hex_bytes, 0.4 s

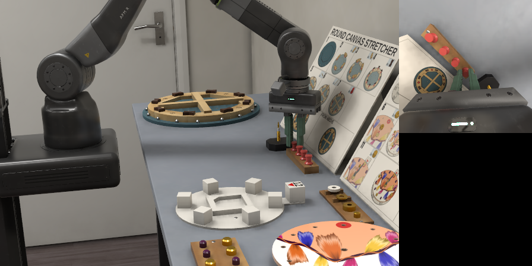R 203 450 1488, 0 100 0, -89 0 46, 14. Base. Camera 488, -1 27 96, 100 5 0

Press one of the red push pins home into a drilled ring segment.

7FF7FB725800800800FF5800800800
